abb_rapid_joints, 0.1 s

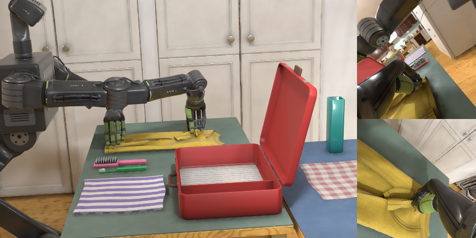R joints 84 -4 -70 22 97 -79 -68, 612 11 45, -1 -10 -99, -1 99 -10, 0, tips 16 40 125, 23 52 126, 5 51 125, -13 50 122, -29 52 110. L joints 47 40 -68 125 80 -39 -22, 310 -48 33, 1 -46 -89, 0 89 -46, 0, tips 15 -40 125, 23 -52 126, 5 -52 125, -13 -50 122, -28 -52 110. Torso joints 280. Base. Camera 514 -2010 672, 2 96 -28, 100 -4 -5
T_ROB_R: MoveAbsJ [83.5,-3.8,-70.0,22.5,97.4,-79.5,-68.0], vmax, fine, tool0;
T_ROB_R: g_MoveTo 0.0;
T_ROB_R: Set_thumb [15.9,40.5,124.6];
T_ROB_R: Set_index [23.0,52.4,126.3];
T_ROB_R: Set_middle [4.9,51.2,124.9];
T_ROB_R: Set_ring [-12.8,50.1,122.0];
T_ROB_R: Set_little [-28.5,51.7,110.0];
T_ROB_L: MoveAbsJ [47.5,40.0,-67.7,125.1,79.7,-39.5,-22.2], vmax, fine, tool0;
T_ROB_L: g_MoveTo 0.0;
T_ROB_L: Set_thumb [15.0,-40.3,124.7];
T_ROB_L: Set_index [23.4,-52.1,126.2];
T_ROB_L: Set_middle [4.5,-52.2,125.2];
T_ROB_L: Set_ring [-12.8,-49.9,122.1];
T_ROB_L: Set_little [-28.2,-52.2,109.8];
Set_torso [280.3];
Set_base [0.0,0.0,0.0];

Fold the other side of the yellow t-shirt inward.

T_ROB_R: MoveAbsJ [83.6,-4.4,-69.9,22.0,97.3,-79.3,-68.0], vmax, fine, tool0;
T_ROB_R: g_MoveTo 27.6;
T_ROB_R: Set_thumb [14.8,21.9,124.0];
T_ROB_R: Set_index [21.7,72.1,125.2];
T_ROB_R: Set_middle [4.1,67.5,124.9];
T_ROB_R: Set_ring [-13.4,71.7,122.1];
T_ROB_R: Set_little [-28.6,72.7,109.5];
T_ROB_L: MoveAbsJ [48.0,40.3,-67.6,125.4,79.8,-40.2,-21.6], vmax, fine, tool0;
T_ROB_L: g_MoveTo 27.7;
T_ROB_L: Set_thumb [14.8,-21.4,124.1];
T_ROB_L: Set_index [21.6,-70.8,125.7];
T_ROB_L: Set_middle [4.0,-67.6,125.1];
T_ROB_L: Set_ring [-13.3,-70.3,122.1];
T_ROB_L: Set_little [-28.3,-71.1,109.8];
Set_base [-0.1,0.1,0.0];
